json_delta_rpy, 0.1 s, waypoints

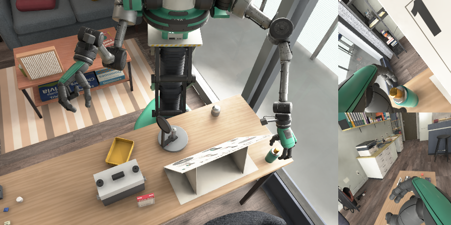R 622 -348 496, 69 30 -66, 41 -91 1, 27, tips 15 26 125, 24 67 126, 7 68 126, -10 40 66, -21 39 59. L 589 453 95, -1 -1 -100, -94 -35 1, 59, tips 15 -10 125, 24 -84 125, 6 -84 125, -10 -40 66, -21 -39 59. Base. Camera 1107 -125 1109, -59 7 -80, 5 100 4

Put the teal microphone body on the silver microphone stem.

{"right": {"position": {"x": -0.5, "y": -0.3, "z": -0.5}, "rotation": {"roll": 0.1, "pitch": 0.0, "yaw": 0.2}, "grip": 0.30, "thumb": {"thumb_x": -0.1, "thumb_y": 0.1, "thumb_z": 0.0}, "middle": {"middle_x": 0.0, "middle_y": 0.7, "middle_z": -0.2}, "ring": {"ring_x": -0.1, "ring_y": 0.0, "ring_z": -0.2}, "little": {"little_x": 0.1, "little_y": -0.1, "little_z": -0.2}}, "left": {"position": {"x": -1.1, "y": 1.0, "z": -24.3}, "rotation": {"roll": -0.2, "pitch": 0.0, "yaw": -0.2}, "grip": 0.45, "thumb": {"thumb_x": 0.5, "thumb_y": -6.7, "thumb_z": -1.0}, "index": {"index_x": -0.5, "index_y": 4.9, "index_z": 0.0}, "middle": {"middle_x": 0.0, "middle_y": 4.7, "middle_z": -0.5}, "ring": {"ring_x": 0.0, "ring_y": -1.0, "ring_z": -1.3}, "little": {"little_x": 0.1, "little_y": -0.1, "little_z": -1.0}}, "base": {"forward": 0.0, "left": 0.1, "turn_left": 0.0}}
